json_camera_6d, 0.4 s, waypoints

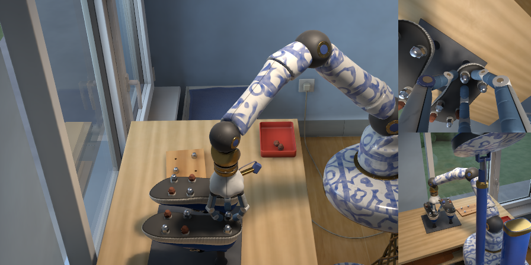R 75 211 1539, 6 80 60, -3 60 -80, 30, tips 0 -23 147, 20 12 147, -20 11 147. Base. Camera 1278, -6 -80 -60
{"arm": {"position": [0.075, 0.211, 1.539], "rotation": [0.998, -0.030, -0.055, -0.026, 0.600, -0.800], "gripper": 0.030, "thumb": [0.000, -0.023, 0.147], "index": [0.020, 0.012, 0.147], "middle": [-0.020, 0.011, 0.147]}, "base": [0.000, 0.000, 0.000]}

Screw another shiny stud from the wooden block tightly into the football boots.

{"arm": {"position": [0.076, 0.212, 1.541], "rotation": [0.583, -0.512, 0.631, 0.810, 0.314, -0.495], "gripper": 0.029, "thumb": [0.000, -0.023, 0.147], "index": [0.020, 0.012, 0.147], "middle": [-0.020, 0.011, 0.147]}, "base": [0.000, 0.000, 0.000]}
